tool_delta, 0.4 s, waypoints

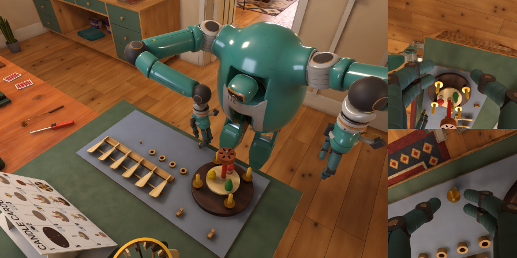R 32 785 752, 1 100 0, 58 0 -82, 31, tips 0 -25 146, 12 24 146, -12 23 146. L 357 544 426, 0 100 0, -43 0 -90, 50, tips 0 34 145, 12 -33 147, -12 -33 147. Base. Camera 850, 0 69 72, 100 0 0

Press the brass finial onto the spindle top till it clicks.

R500500522500500500485t500509500i500492501m500492501 L500500500500500500501t500500500i500499500m500499500 B500500500
